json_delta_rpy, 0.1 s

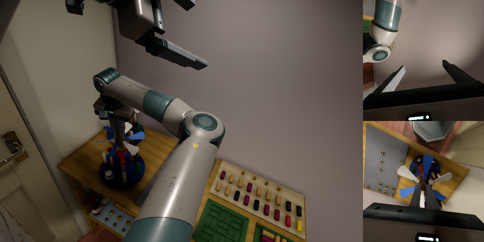R 507 229 1044, 11 5 -99, -45 90 0, 15. L 518 -38 1504, 87 -20 -44, 46 65 61, 128. Base. Camera 163 -259 1610, 66 40 -63, 60 -79 12

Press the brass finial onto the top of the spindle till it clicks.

{"right": {"position": {"x": 0.6, "y": 1.6, "z": 0.1}, "rotation": {"roll": -0.3, "pitch": 0.0, "yaw": 0.0}, "grip": 0.00}}
